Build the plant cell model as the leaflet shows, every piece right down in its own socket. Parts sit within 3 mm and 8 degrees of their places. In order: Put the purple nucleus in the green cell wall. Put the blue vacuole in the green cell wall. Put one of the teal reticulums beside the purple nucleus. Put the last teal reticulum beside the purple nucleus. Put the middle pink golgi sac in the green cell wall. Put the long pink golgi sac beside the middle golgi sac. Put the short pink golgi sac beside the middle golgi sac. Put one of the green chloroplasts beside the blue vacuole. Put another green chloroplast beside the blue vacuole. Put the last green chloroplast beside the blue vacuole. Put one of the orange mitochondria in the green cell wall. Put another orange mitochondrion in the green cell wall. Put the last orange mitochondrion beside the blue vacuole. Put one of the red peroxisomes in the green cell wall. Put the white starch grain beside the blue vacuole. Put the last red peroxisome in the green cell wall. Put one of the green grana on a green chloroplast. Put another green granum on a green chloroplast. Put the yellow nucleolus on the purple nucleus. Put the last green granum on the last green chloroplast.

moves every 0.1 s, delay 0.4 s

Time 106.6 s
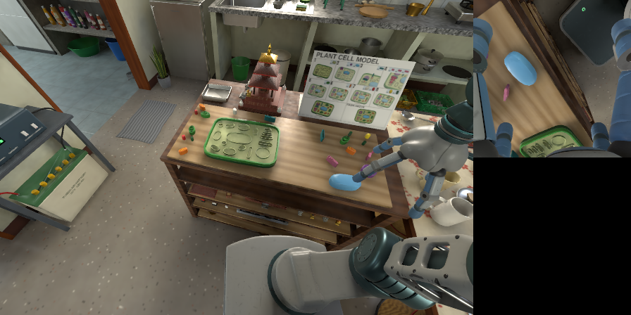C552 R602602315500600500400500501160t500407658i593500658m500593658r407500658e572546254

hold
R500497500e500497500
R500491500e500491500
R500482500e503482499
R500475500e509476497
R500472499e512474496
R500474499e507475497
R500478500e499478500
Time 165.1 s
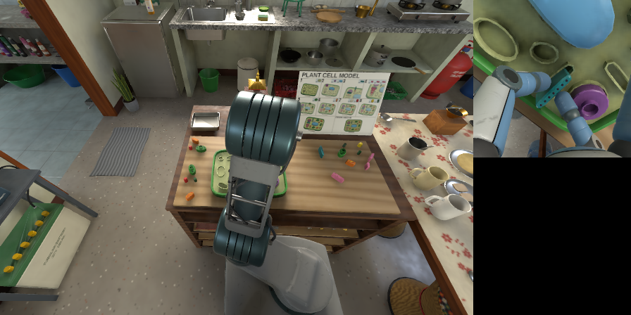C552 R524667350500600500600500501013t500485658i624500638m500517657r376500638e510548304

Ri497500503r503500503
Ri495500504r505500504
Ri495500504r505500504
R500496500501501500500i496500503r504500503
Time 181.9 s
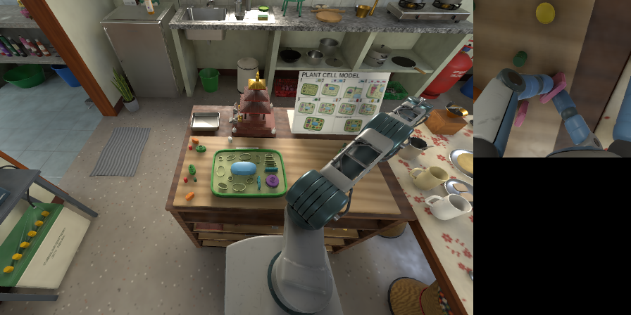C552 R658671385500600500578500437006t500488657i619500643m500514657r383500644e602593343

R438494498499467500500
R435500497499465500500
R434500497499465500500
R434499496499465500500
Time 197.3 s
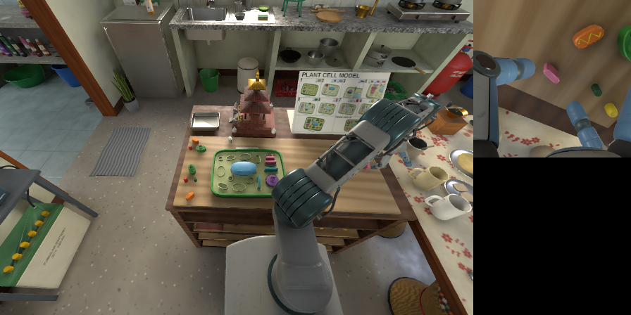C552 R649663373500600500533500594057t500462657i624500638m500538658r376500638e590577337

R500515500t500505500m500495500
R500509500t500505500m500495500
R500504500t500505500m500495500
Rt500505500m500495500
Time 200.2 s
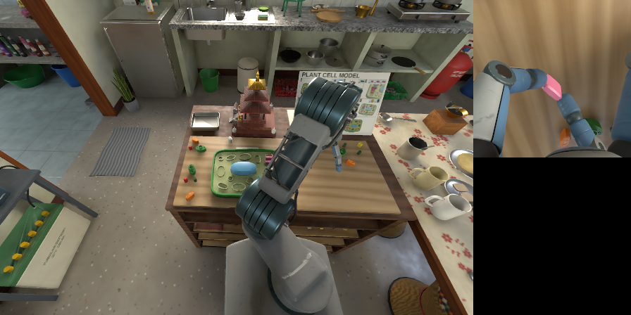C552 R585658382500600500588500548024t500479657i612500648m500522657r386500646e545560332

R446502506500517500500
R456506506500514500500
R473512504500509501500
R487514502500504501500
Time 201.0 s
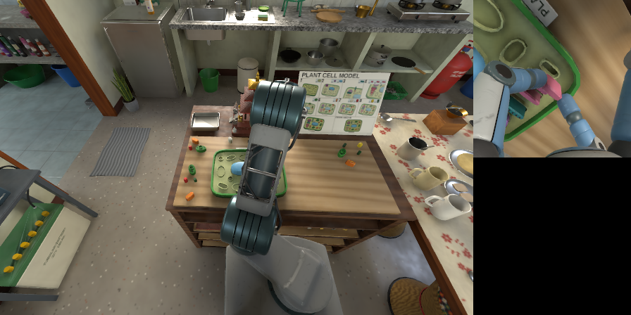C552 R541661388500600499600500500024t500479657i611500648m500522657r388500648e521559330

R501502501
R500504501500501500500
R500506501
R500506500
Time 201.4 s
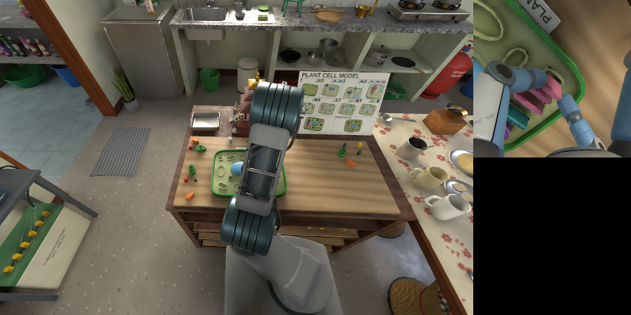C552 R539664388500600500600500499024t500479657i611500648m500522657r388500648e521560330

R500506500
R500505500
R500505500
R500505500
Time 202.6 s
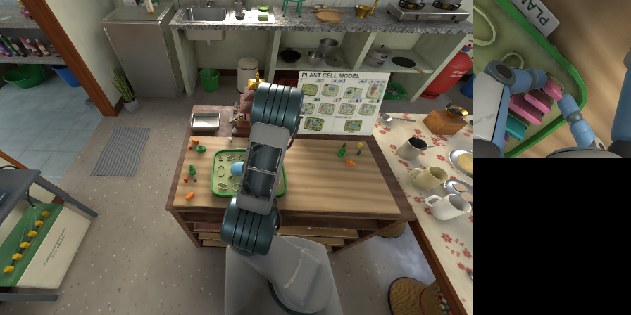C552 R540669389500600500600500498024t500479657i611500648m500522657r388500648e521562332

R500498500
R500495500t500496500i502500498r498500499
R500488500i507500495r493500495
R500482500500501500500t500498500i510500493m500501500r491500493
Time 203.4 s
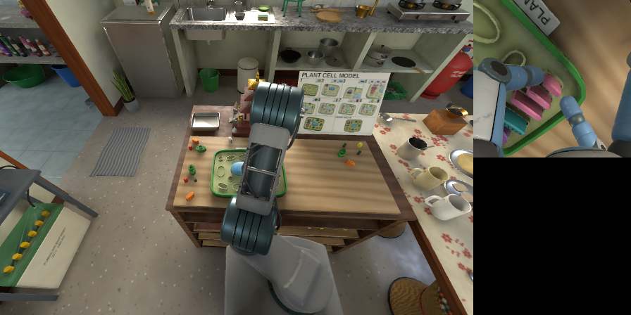C552 R540665389500600500600500499034t500473657i615500646m500527657r384500645e521561331

R502499500t500493500m500506500r499500499
R509497501499498500500t500481500m500518500
R521495501499495500500t500482500m500519500
R538496503499491499500m500514500
R554498504498488498500
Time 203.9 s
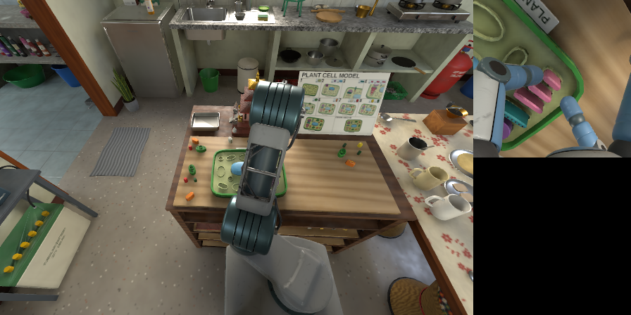C552 R539663389500600500600500498036t500473657i623500639m500528657r377500639e521559330

R563500505497486498500e530510515
R566501505497485499500e534513516
R566500505498485499500
R567500505498485498500
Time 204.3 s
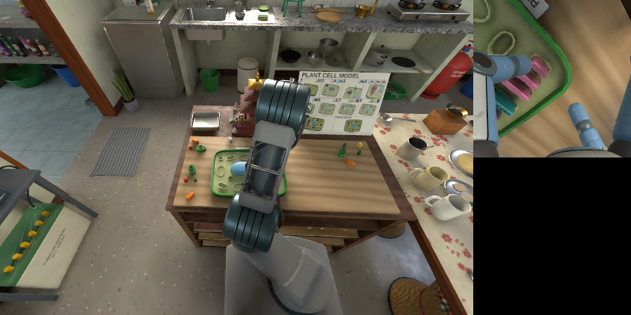C552 R548661389501600499600499505071t500455657i624500639m500545658r376500638e525559332

R567500505497485498500
R566500505497485499500
R567501505497485499500
R566501505497485499500
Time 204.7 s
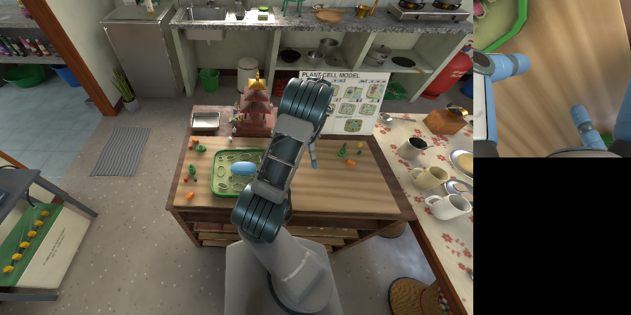C552 R576661391503600496596499527074t500454657i624500639m500547657r376500638e540564338

R560500505498486499500
R551501504498488499500
R535504502499492499500
R519508502499496499500
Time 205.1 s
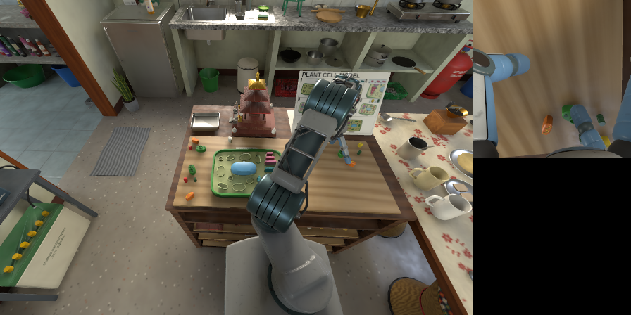C552 R604661392505600492588499548074t500454657i624500639m500547657r376500638e558570346

R507506501500498499500
hold
hold
hold
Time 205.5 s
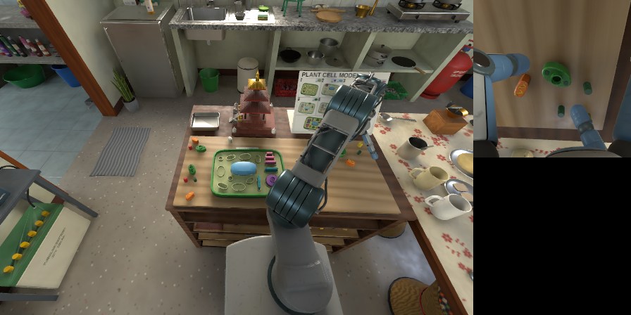C552 R625662393507599490578501562074t500454657i624500639m500547657r376500638e573577350

R499507500t500504500m500495500
R499515500e499509502
R499520500t500504500m500495500
R500520501t500504500m500495500
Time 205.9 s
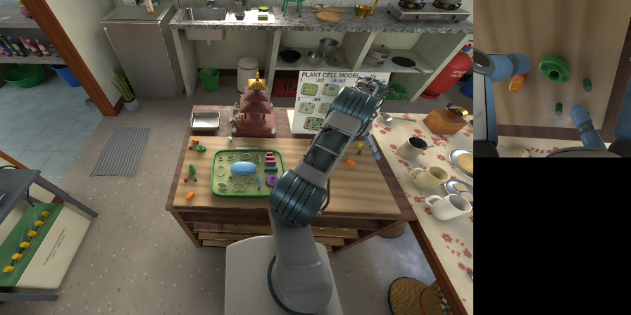C552 R628663393508599490577500564074t500454657i624500639m500547657r376500638e575578351

R500515500t500504500m500495500
R500509500t500504500m500495500
R500504500t500504500m500495500
Rt500504500m500495500
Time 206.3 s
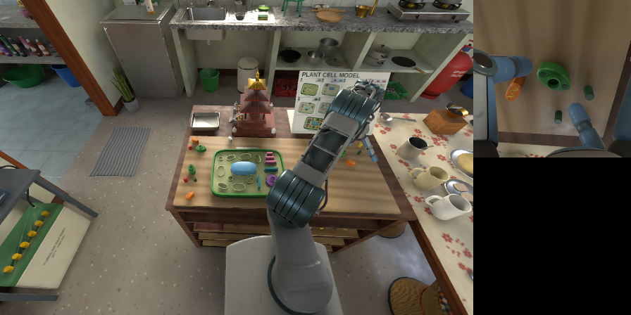C552 R627668393508599490577501564066t500457657i624500639m500542657r376500638e575581351

Rt500504500m500495500
Rt500504500m500495500
Rt500504500m500495500
Rt500504500m500495500
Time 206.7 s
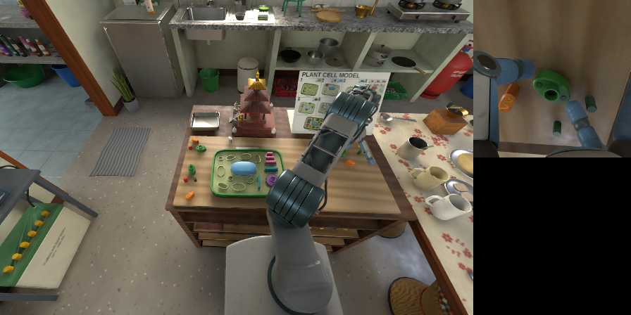C552 R627673393508599490577500564056t500462657i624500639m500537657r376500638e576583352

Rt500499500m500499500
Rt500502499i499500501m500495498r501500501
R500498500i497500503r503500503
R500488500t500504499i495500504m500495498r505500504
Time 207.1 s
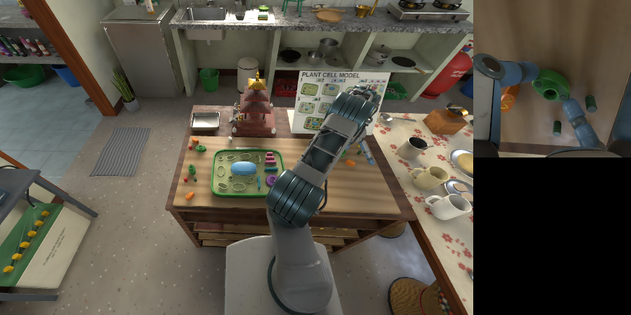C552 R627673393508599490577500563045t500467657i624500639m500531658r376500638e576583352

R497476499500499500500i495500504r505500504
R485465497500498500500i496500503r504500503
R470461494500496500500i494500505r506500505
R453470491500494500500i494500505r506500505
R441484488500493500500
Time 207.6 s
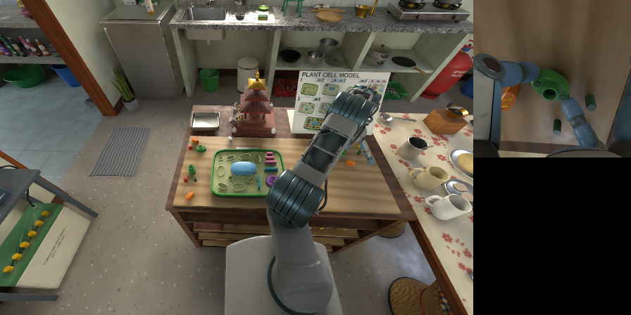C552 R627671393508599490577500564044t500467657i621500641m500530657r379500641e575582352

R435495487499492500500i500500499r501500500
R434499487499492500500i503500497r498500498
R434500487499492501500i503500498r498500499e454485481
R434499487499492501500i497500502r502500501
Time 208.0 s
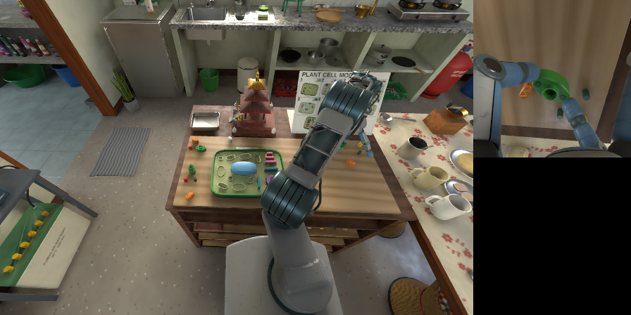C552 R616657391509599491574499568044t500467657i615500646m500530657r385500646e564570347

R434499487500492501500
R435500487500492501500i498500501r501500501
R435500487499492500500i499500501r501500501
R434500487499491500500
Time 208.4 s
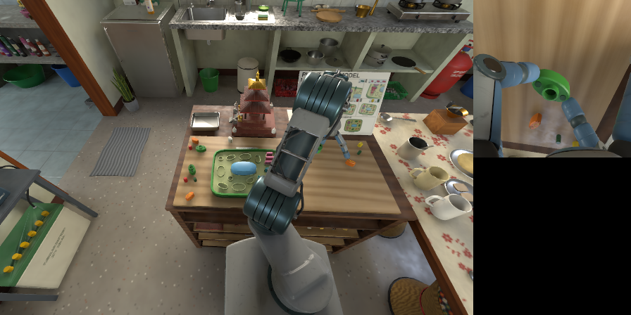C552 R588656386510599492565500576044t500467657i615500645m500530657r385500646e544561338

R434500487499491500500r499500499
R435500487500492501500
R435500488500492501500i501500499r499500499
R435500488499492500500i502500498r502500501
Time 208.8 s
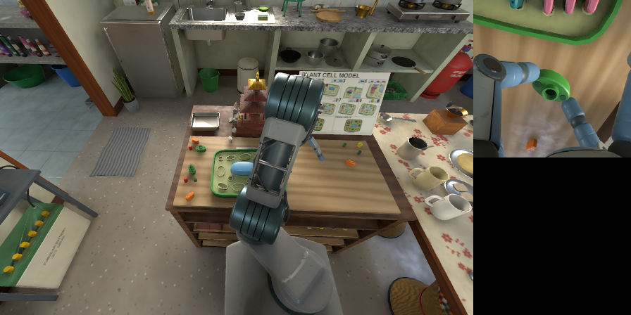C552 R560656382511599494555499583044t500467657i612500647m500530657r387500647e526555329

R435499488499492500500e469500482
R434500487499491501500i499500500
R435500486500491501500
R437501488500492500500
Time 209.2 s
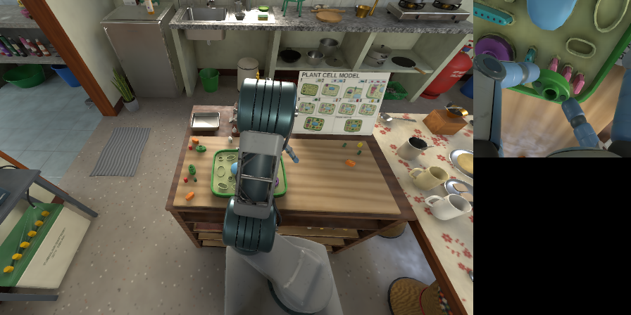C552 R532656377511599495544499590044t500467657i612500648m500530657r387500647e512552321

R443507489500493500500
R453515491500494500500
R472520495500496501500
R488520498
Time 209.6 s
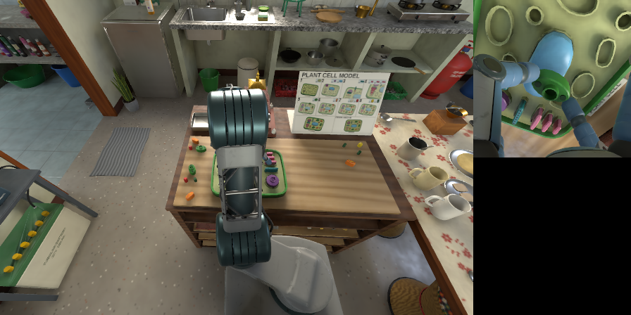C552 R504656372512599496533500594044t500467657i612500647m500530657r389500648e500552314

R498513499
hold
hold
hold
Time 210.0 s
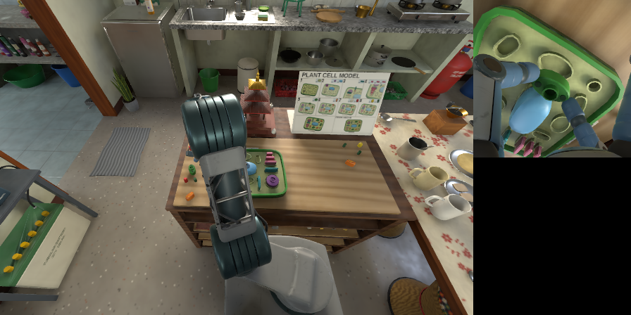C552 R485661368513599497525500597044t500467657i611500648m500530657r389500648e491555314

hold
hold
R500501501
R499503501500501500500
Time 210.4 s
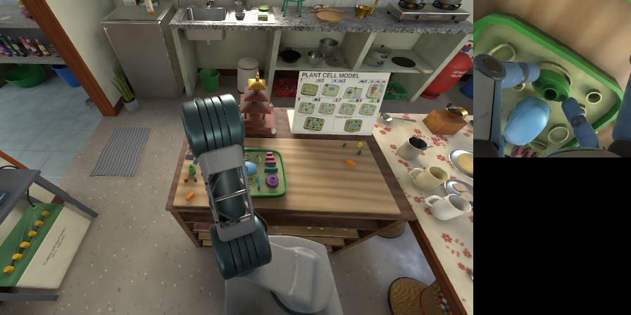C552 R484665368512599497525500597044t500467657i611500648m500530657r389500648e490556315

R499505501
R500506500
R501506500
R501506500
R500505500
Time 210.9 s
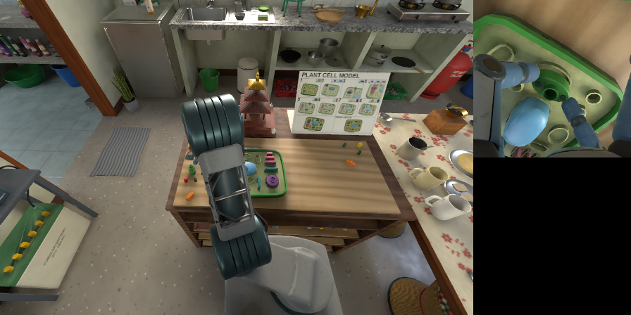C552 R484666368512599497526500597044t500467657i611500648m500530657r389500648e490556315

R500504500
R500503500
hold
hold
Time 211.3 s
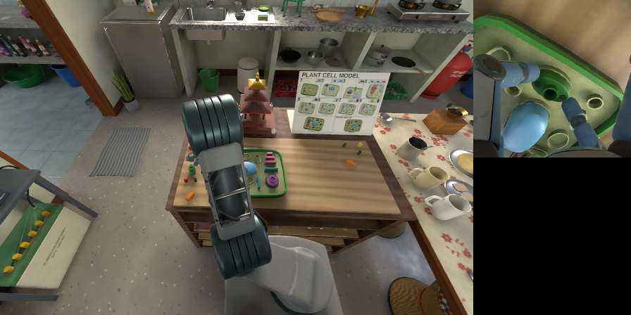C552 R484668368512599497526500597044t500467657i611500648m500530657r389500648e490557317

hold
Rt500502500m500498500
R500500500500499500500t500499500m500499500
Rt500498500m500502500
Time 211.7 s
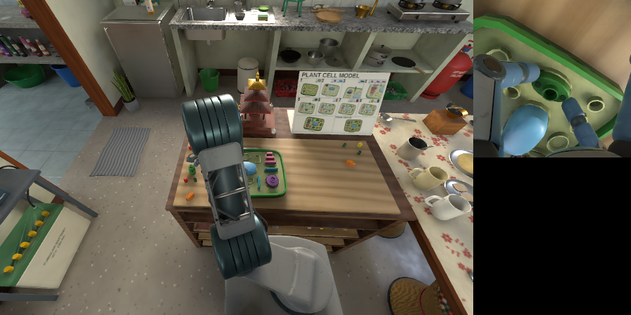C552 R484669368512599497526500597044t500467657i611500648m500531657r389500648e490558317

Rt500495500m500504500
R500498500m500505500
R500495500i502500499m500505500r498500498
R499489502i507500495r493500495
R495484507500499500500i508500494r491500493
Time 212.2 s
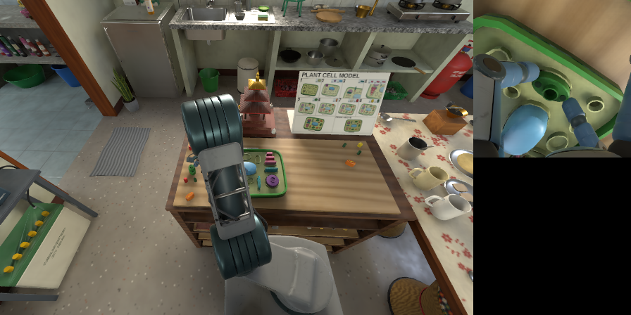C552 R484669368512599497525500597046t500466657i611500648m500531658r389500648e490558317

R484487522500495502500i509500493r492500494
R472493537499490504500i507500495m500501500r493500495
R465498548499488505500i505500496r495500496
R463500550500487506500e491527534
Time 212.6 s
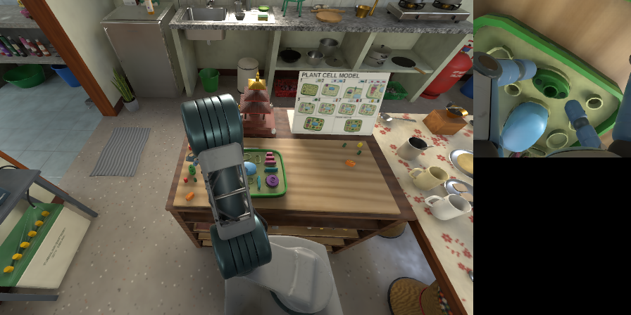C552 R484667369512599497525500597055t500462657i613500646m500537658r387500647e490557317

R465500546501487506500
R469500540502489506500r499500499
R478500531502492505500
R486500521501494503500
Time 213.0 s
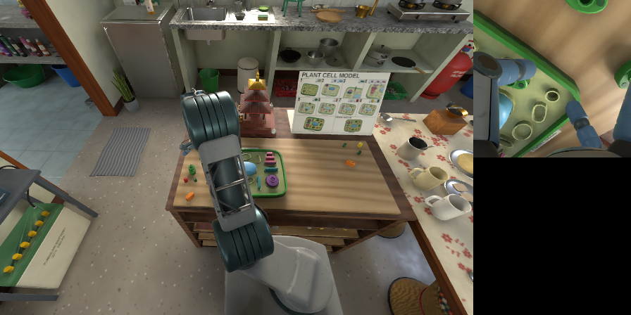C552 R474663382508600497513502599056t500462657i623500639m500538658r378500640e488562325

R492500510
hold
R500500500
hold
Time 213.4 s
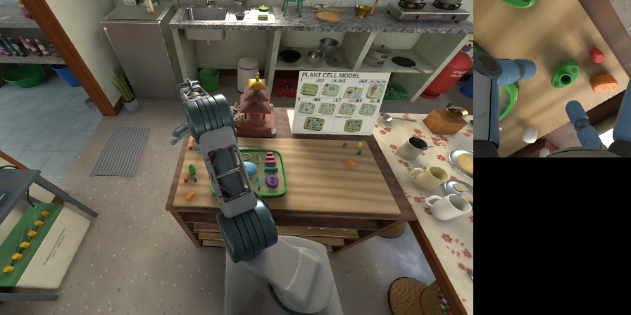C552 R461663399502600499497501600056t500462657i624500638m500538658r376500638e485572337

R500501500t500505500m500494500
R500507500500499500500
R501515500500497500500t500505500m500494500
R501520500t500505500m500494500
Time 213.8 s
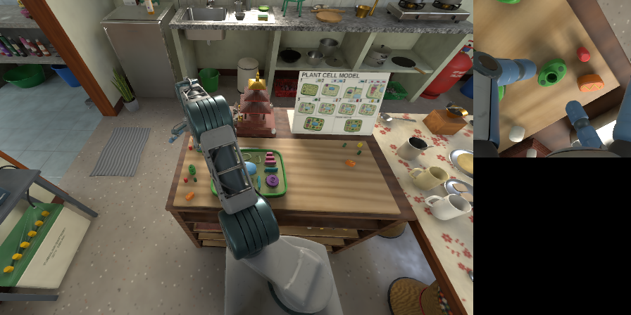C552 R459663402501600500494501600056t500462657i624500638m500538658r376500638e485574340

R500520500t500505500m500494500
R500515500t500505500m500494500
R500509500t500505500m500494500
R501504500t500505500m500494500
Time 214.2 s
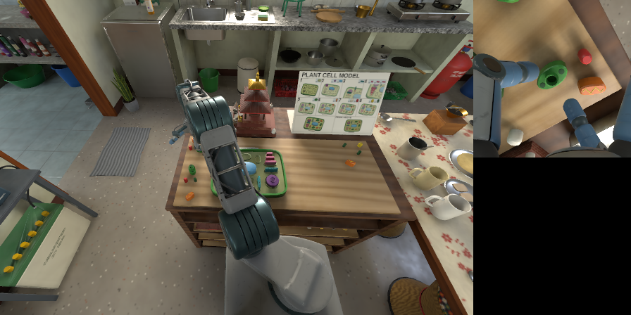C552 R459666402501600499492501600047t500467657i624500638m500533658r376500638e485575340

Rt500505500m500494500
Rt500505500m500494500
R500500500t500501500m500498499
Rt500503498i499500501m500494497r501500501
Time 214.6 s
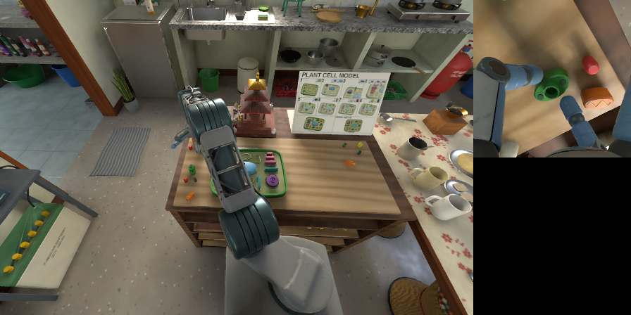C552 R459673402501600500492501600034t500473657i624500638m500526658r376500638e484578342

Ri496500503r504500503
Rt500504498i495500504m500493497r505500504
Ri495500504m500494498r505500505
R500498500t500504499i493500505r507500505
R500490500r507500505
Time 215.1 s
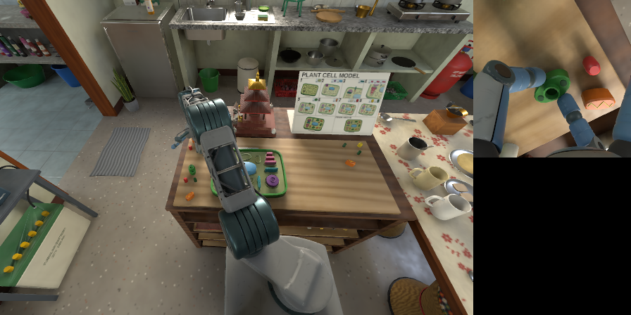C552 R459673402500600500492500600027t500477658i624500638m500522658r376500638e484578342

R502481499i495500504r504500503
R513472496500499500500i497500503r504500503
R527470493500497500500
R542479489500496500500
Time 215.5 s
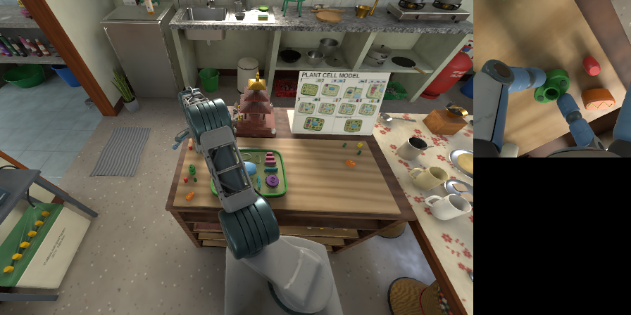C552 R459673402500600500492500600026t500477657i618500643m500522658r382500643e484578342

R553492486500495500500i500500499e524477484
R557499485500495500500i502500498e525481485
R558499484499495500500i501500499e525483487
R558499484499494499500i498500501
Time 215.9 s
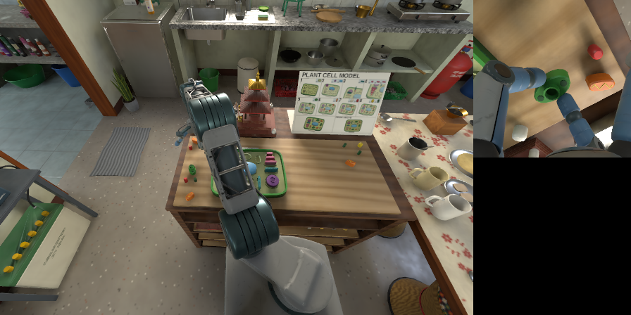C552 R465663401500600500490500599026t500477657i613500647m500522658r388500647e488571338

R556500485500494499500
R549501486500495499500
R541503489499497499500
R526508493499498499500
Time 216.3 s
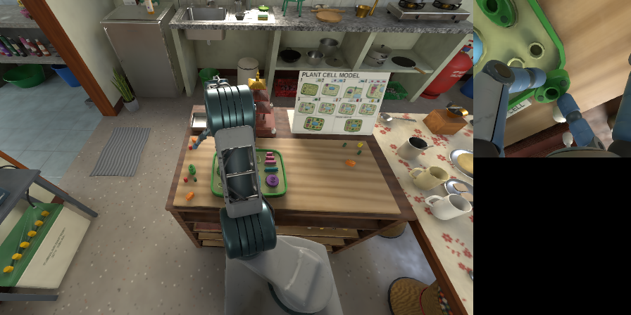C552 R488661394499600500482500598026t500477657i614500646m500522658r388500648e499561331

R513512497
R504509499
R501503500500500500500
hold
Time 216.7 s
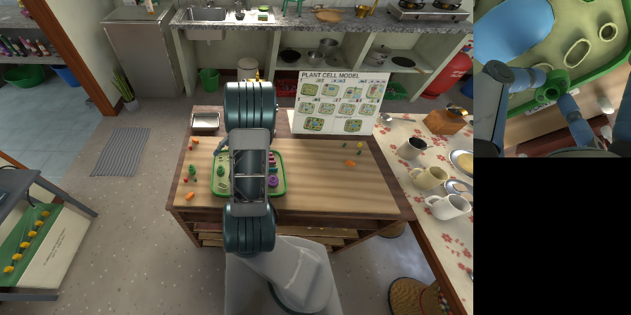C552 R508662388500600500475500597026t500477657i611500648m500522658r388500648e507556327

hold
R500502500
R500503500
R500505500
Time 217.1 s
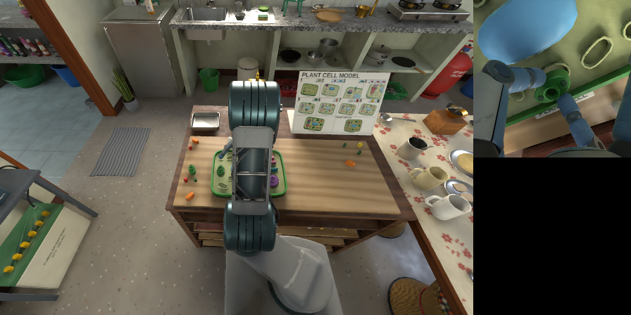C552 R512665387500600500474500597026t500477657i611500648m500522658r388500648e509557329

R500506500
R500506500
R500505500
R500505500
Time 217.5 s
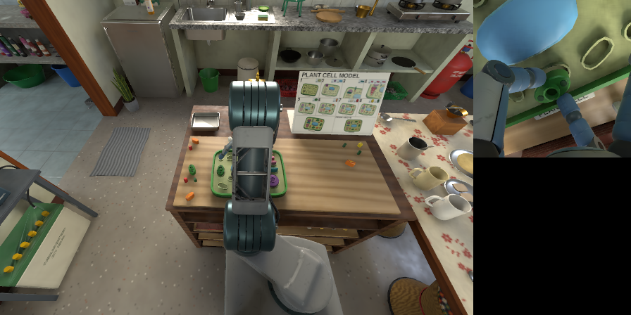C552 R512666387500600500474500597026t500477657i611500648m500522658r388500648e509557329

R500505500
hold
hold
hold
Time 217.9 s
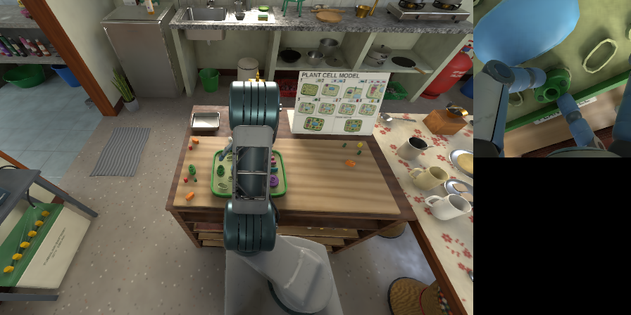C552 R512668387500600500474500597026t500477657i611500648m500522658r388500648e509558330

Rt500502500m500497499
Rt500499500m500499500
Rt500498500m500502500
Rt500496500m500504500
R500499500t500496500m500504500
R500496500t500498500i502500499m500504500r498500499
R500492500i507500495r493500495
R500488500i509500493r491500493
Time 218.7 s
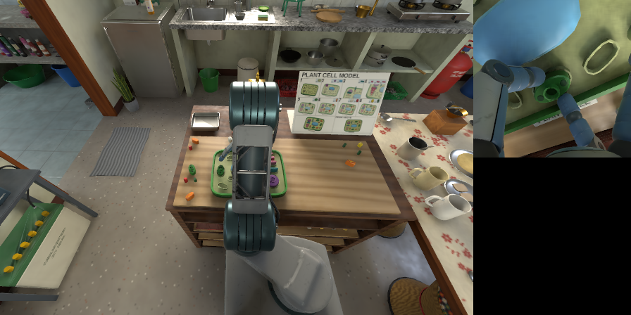C552 R512669387500600500474500597029t500475658i611500648m500523658r388500648e509559331

R500485500i509500493r491500493
R500484500i507500494m500500499r493500494
R501489500
Ri503500498
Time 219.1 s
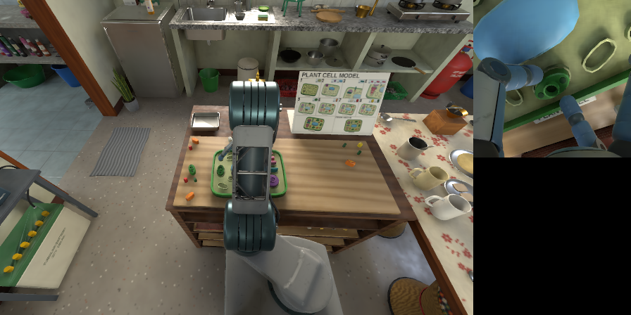C552 R512667387500600500474500597036t500472658i614500646m500527658r385500646e509558330

hold
Ri501500499r499500499
R499499499500501500500t500494500m500506500
R496494499500503500500t500489500m500511500
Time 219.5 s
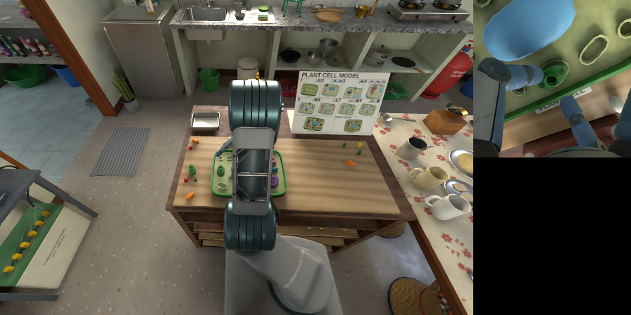C552 R512662387500600500474500597036t500473658i622500639m500527657r377500639e509556327

R490489497500506500500
R474491493500516500500
R457496489500527500500
R446499486500534500500
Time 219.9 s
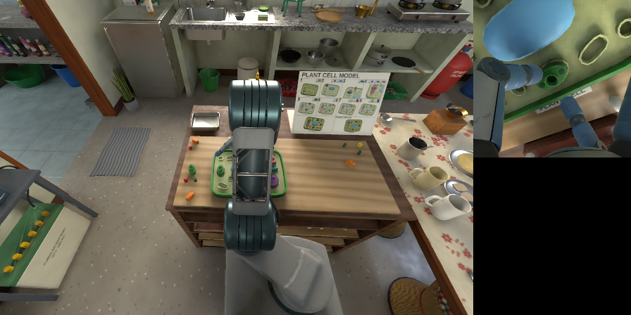C552 R512661387500600500475500597041t500470658i624500638m500530657r376500638e509556327

R442500485500536500500
R441500484500537501500e472507486
R441500484500537501500
R441500484500537500500
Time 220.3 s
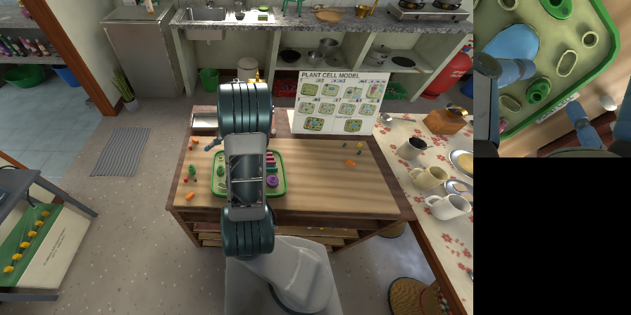C552 R498658384500600500504500600057t500462658i624500638m500538657r376500638e504555323

R443501485500536500500
R449502486500532501500
R458504489501526501500
R476510494500516501500
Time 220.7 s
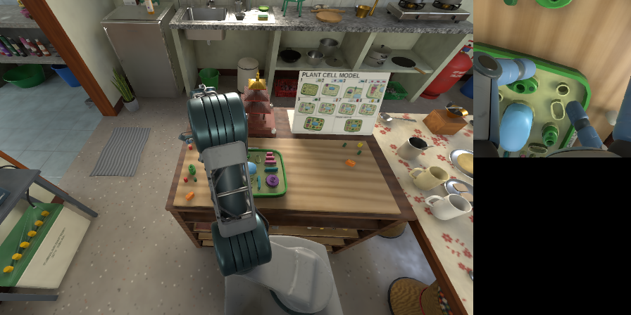C552 R473658378500600500555500583057t500462658i624500638m500538657r376500638e492557318

R490514497500507501500
R498510500
hold
hold
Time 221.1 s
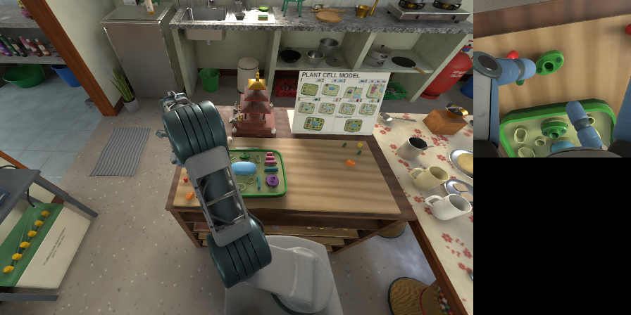C552 R453660373501600500585500553057t500462658i624500638m500538657r376500638e482560315

hold
hold
R501507500t500506500m500495500
R501515500
